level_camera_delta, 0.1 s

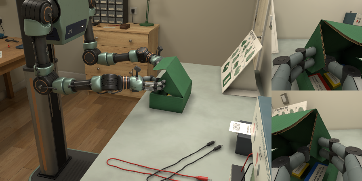R 118 470 1143, 99 5 14, 14 12 -98, 4, tips 0 -9 145, 12 11 146, -12 11 146. L 195 468 1342, 64 6 -76, -75 -12 -65, 2, tips 0 9 146, 12 -9 146, -12 -11 147. Base. Camera 601, 0 41 91, 100 0 0

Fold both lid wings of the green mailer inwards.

R497513502497499490496t500510496i500493498m500490497 L496514499496502490498t500488495i500509497m500511496 B500500500
